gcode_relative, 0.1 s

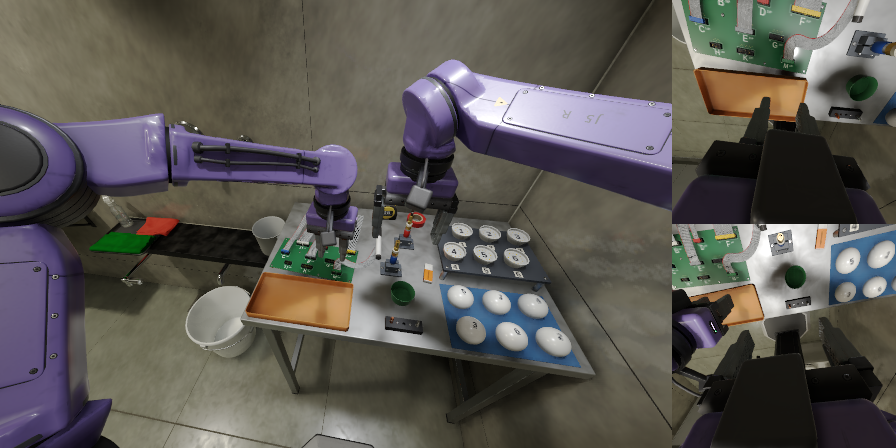R 455 -64 262, 0 0 -100, 0 -100 0, 94. L 487 75 147, 0 0 -100, -8 -100 0, 39. Camera 133 13 558, 73 11 -67, 15 -99 0

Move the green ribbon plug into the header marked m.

M2
